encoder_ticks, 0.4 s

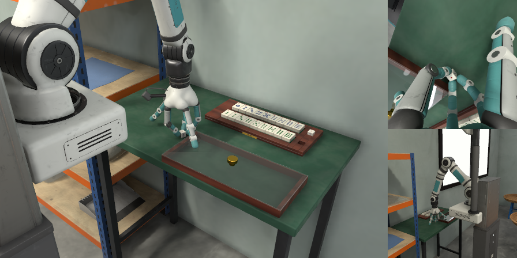R joints -8 37 123 -8 21 25, 471 48 21, -1 -5 -100, 99 -15 0, 19, tips 0 -16 146, 108 -35 133, 10 15 147, -10 15 146, -112 -36 130. Torso joints 697. Base. Camera -209 -632 612, 63 58 -52, 68 -73 1
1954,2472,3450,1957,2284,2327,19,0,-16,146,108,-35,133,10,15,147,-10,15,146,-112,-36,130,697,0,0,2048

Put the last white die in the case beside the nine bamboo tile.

2004,2410,3453,2009,2322,2210,3,0,-14,145,110,-35,132,9,12,146,-9,13,146,-109,-36,133,697,0,0,2048
